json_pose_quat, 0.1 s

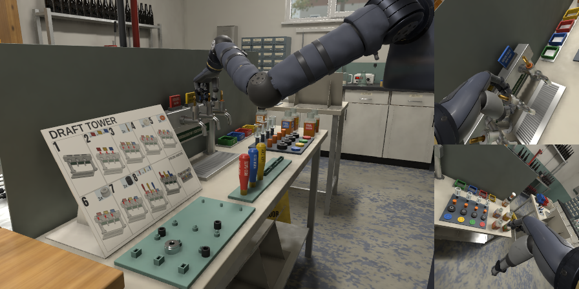R 420 -379 1226, 0 0 -100, 100 0 0, 96, tips 15 -12 123, 21 106 124, 4 106 125, -13 107 122, -28 104 102. L 658 287 1068, 0 0 -100, -99 11 0, 24, tips 16 -25 124, 24 -64 125, 6 -65 125, -10 -40 58, -21 -40 53. Base. Camera -282 1060 1233, 73 -63 -26, -65 -76 0
{"right": {"position": [0.420, -0.379, 1.226], "rotation": [0.000, -0.707, -0.707, 0.000], "gripper": 0.096, "thumb": [0.015, -0.012, 0.123], "index": [0.021, 0.106, 0.124], "middle": [0.004, 0.106, 0.125], "ring": [-0.013, 0.107, 0.122], "little": [-0.028, 0.104, 0.102]}, "left": {"position": [0.658, 0.287, 1.068], "rotation": [0.000, -0.668, 0.744, 0.001], "gripper": 0.024, "thumb": [0.016, -0.025, 0.124], "index": [0.024, -0.064, 0.125], "middle": [0.006, -0.065, 0.125], "ring": [-0.010, -0.040, 0.058], "little": [-0.021, -0.040, 0.053]}, "base": [0.000, 0.000, 0.000]}

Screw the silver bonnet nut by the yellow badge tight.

{"left": {"position": [0.658, 0.286, 1.068], "rotation": [-0.004, -0.483, 0.875, -0.004], "gripper": 0.009, "thumb": [0.016, -0.041, 0.120], "index": [0.023, -0.056, 0.123], "middle": [0.005, -0.056, 0.122], "ring": [-0.010, -0.041, 0.057], "little": [-0.021, -0.041, 0.052]}}
